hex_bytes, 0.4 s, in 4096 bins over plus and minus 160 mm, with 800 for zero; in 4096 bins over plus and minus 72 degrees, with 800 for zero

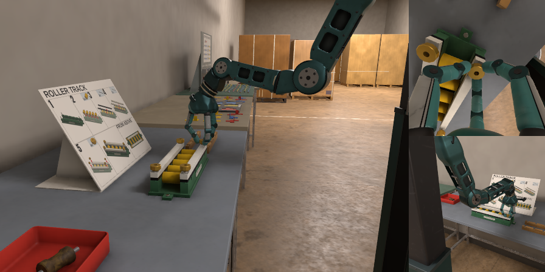R -2 272 1080, 0 100 -1, 97 0 -24, 21, tips 0 -19 151, 16 9 151, -16 9 152. Base. Camera 349, 0 23 97, 100 0 0

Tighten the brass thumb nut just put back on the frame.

7FE8017EE800800800F528007C982183F82082E7C582782D800800800
